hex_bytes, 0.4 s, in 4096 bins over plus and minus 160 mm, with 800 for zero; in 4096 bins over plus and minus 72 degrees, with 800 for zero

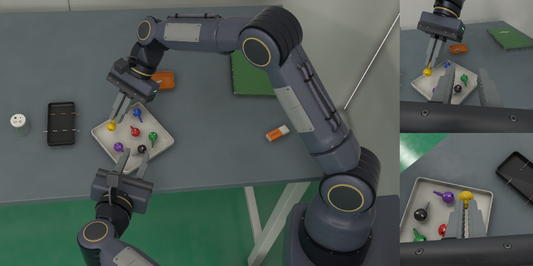R -109 1014 674, -39 77 -51, -83 -6 55, 5. L -52 924 514, 21 26 94, 97 5 -23, 30. Camera 1091, 7 84 53, 100 -9 0

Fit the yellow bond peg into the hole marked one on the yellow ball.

7178859667C97EB8B4FFF7FA7F87FC800800800BA7
